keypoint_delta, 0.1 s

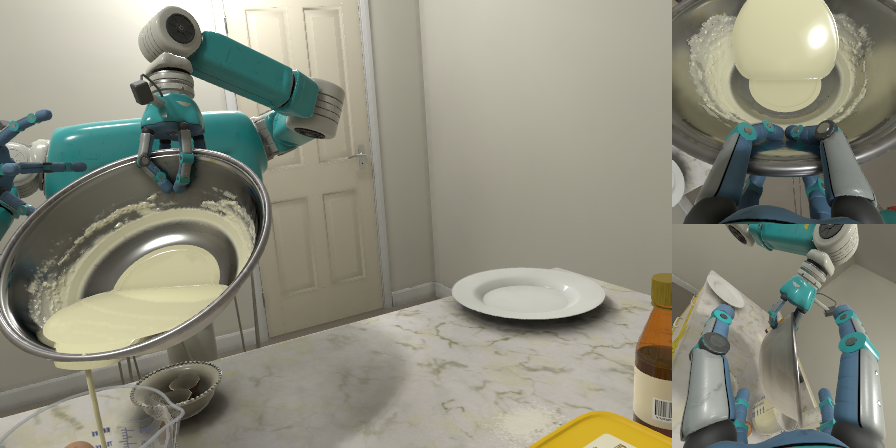R -411 40 724, 99 7 -9, -9 -10 -99, 126, tips 0 -73 123, 72 0 123, 0 72 123, -72 0 123. L -228 84 698, -2 95 -30, -77 -21 -60, 8, tips 0 11 119, 9 0 119, 0 -10 119, -10 0 119. Camera 393, -2 22 98, 100 10 0

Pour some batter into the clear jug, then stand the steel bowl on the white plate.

R500500501499499500499499500 L500498505505497495493495486t500483487i473500476m500528476r528500476
